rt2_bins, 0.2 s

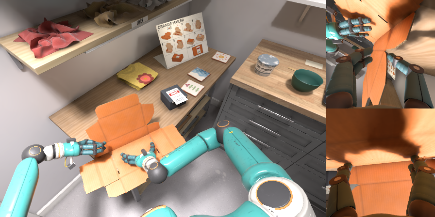R 496 -90 819, 80 1 -60, 3 100 5, 126, tips 0 -75 145, 12 75 146, -12 74 147. L 573 51 892, -1 -88 -47, 86 24 -46, 34, tips 0 25 145, 12 -26 146, -12 -26 147. Base. Camera 105 21 1582, 55 -35 -76, -52 -86 2

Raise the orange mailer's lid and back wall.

0 128 128 128 128 131 127 17 128 128 128 128 128 128 128 128 128 124 148 134 143 167 153 181 128 130 128 128 128 128 128 128 128 128 128 128
